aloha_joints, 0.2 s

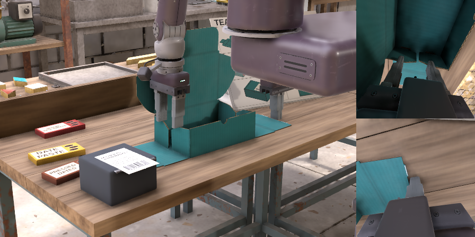R joints 12 75 7 84 -8 13 -6, 466 -282 12, 0 -3 -100, 5 -100 3, 0. L joints -12 45 41 76 -1 17 -74, 447 108 80, 2 0 -100, -100 -7 -2, 52. Torso joints 858. Base. Camera -585 819 493, 77 -55 -31, -58 -81 0
[-0.206, 0.788, 0.711, 1.325, -0.014, 0.298, -1.285, 0.55, 0.207, 1.310, 0.117, 1.473, -0.148, 0.232, -0.111, 0.00, 0.858, 0.000, 0.000, 0.000]

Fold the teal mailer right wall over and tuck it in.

[-0.205, 0.820, 0.710, 1.308, 0.005, 0.309, -1.305, 0.56, 0.193, 1.298, 0.129, 1.492, -0.158, 0.215, -0.084, 0.00, 0.857, 0.000, 0.000, 0.000]
